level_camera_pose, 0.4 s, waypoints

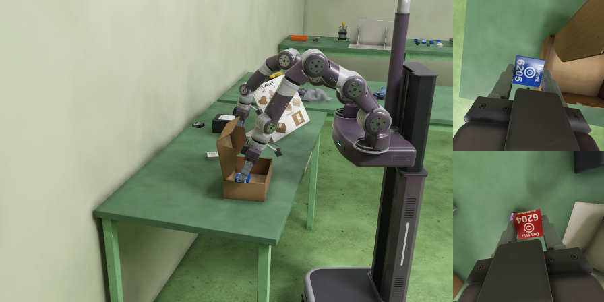R 66 893 2451, -16 98 5, 31 0 95, 50. L 69 830 1791, -35 94 6, 20 1 98, 55. Base. Camera 965, 0 38 93, 100 0 0
R516723863484598505531500595050 L517707698465594506520501598055 B500500500

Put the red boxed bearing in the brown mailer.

R516723863484598505531500595047 L525710734466594506519500598052
